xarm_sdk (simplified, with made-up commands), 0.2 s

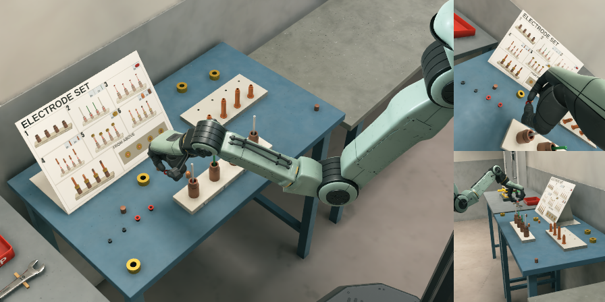R 694 145 147, 8 -2 -100, 95 -32 9, 2, tips 22 40 129, 25 68 131, 8 53 76, -14 51 68. Base. Camera 103 1056 1402, 28 -62 -74, -91 -41 0
arm.set_servo_cartesian([693.8, 145.4, 146.8, 175.1, -0.4, 71.6])
arm.set_gripper_position(14)
arm.move_thumb(22.0, 39.6, 129.1)
arm.move_index(24.8, 67.8, 131.2)
arm.move_middle(8.3, 53.5, 76.4)
arm.move_ring(-13.9, 50.9, 67.9)
base.move(0.0, 0.0, 0.0)

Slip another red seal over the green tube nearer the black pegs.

arm.set_servo_cartesian([670.3, 102.8, 161.7, 175.5, 0.0, 71.4])
arm.set_gripper_position(0)
arm.move_thumb(22.6, 46.4, 126.1)
arm.move_index(25.8, 61.7, 128.1)
arm.move_middle(8.3, 53.2, 76.6)
arm.move_ring(-13.8, 52.2, 67.5)
base.move(0.1, 0.0, 0.0)
